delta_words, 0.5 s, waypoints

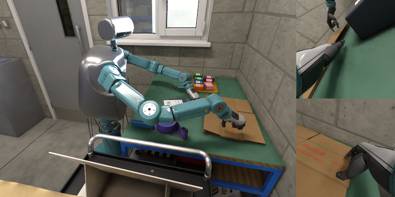R 407 538 642, 14 91 38, 94 0 -33, 36, tips 15 11 125, 16 81 125, 6 44 74. L 299 617 943, 9 98 -16, -45 19 87, 30, tips 56 -104 75, 27 -143 97, 4 -154 101. Base. Camera 1409, -1 49 87, 100 3 0

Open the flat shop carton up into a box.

R left 22 down 29 near 56 tipaway 5 tipright 2 close 1t500500500i500500500m500500499 L down 2 tipaway 0 close 3t500500500i500500501m501507506 B500500500
